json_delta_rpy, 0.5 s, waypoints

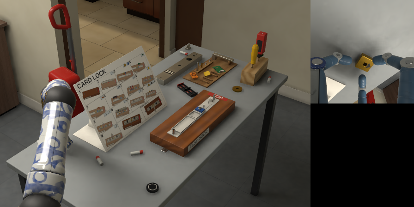R 471 424 21, 0 5 -100, -17 98 5, 49, tips 0 -32 133, 28 16 133, -28 16 133. Base. Camera -383 -694 1151, 67 49 -56, 59 -80 0

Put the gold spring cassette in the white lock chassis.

{"arm": {"position": {"x": 2.1, "y": 1.6, "z": 10.8}, "rotation": {"roll": -1.8, "pitch": -0.1, "yaw": 33.9}, "grip": 0.33, "thumb": {"thumb_x": 0.0, "thumb_y": 1.0, "thumb_z": 0.0}, "index": {"index_x": -1.0, "index_y": 0.0, "index_z": 0.0}, "middle": {"middle_x": -0.7, "middle_y": -0.1, "middle_z": 0.1}}, "base": {"forward": 0.1, "left": 0.1, "turn_left": 0.0}}
